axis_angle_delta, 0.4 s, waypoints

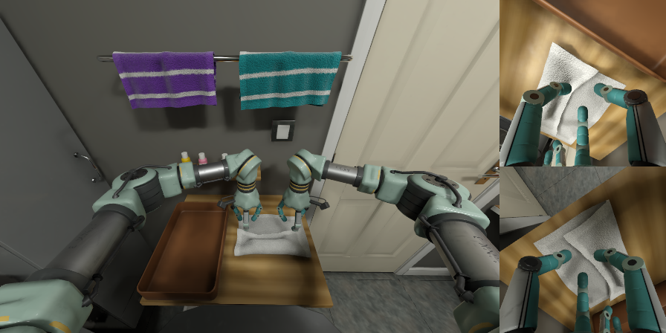R 503 -159 77, -12 1 -99, -48 87 7, 40, tips 0 -28 146, 24 14 146, -24 14 147. L 505 11 77, -12 0 -99, 51 86 -6, 41, tips 0 28 146, 24 -14 147, -25 -14 147. Base. Head 0 35. Camera 116 -1 599, 82 0 -58, 0 -100 0

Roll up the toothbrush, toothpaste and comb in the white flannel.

right position: 0.3 -0.1 -0.8; rotation: 0.05 -0.20 0.98 11.4; gripper: 2.4; thumb: 0.0 0.9 -0.2; index: -1.0 -0.5 -0.3; middle: 1.1 -0.6 -0.3
left position: 0.2 0.0 -0.7; rotation: -0.04 -0.13 -0.99 11.0; gripper: 2.6; thumb: 0.0 -0.7 -0.2; index: -1.0 0.6 -0.4; middle: 1.0 0.6 -0.4
head: -0.1 0.0
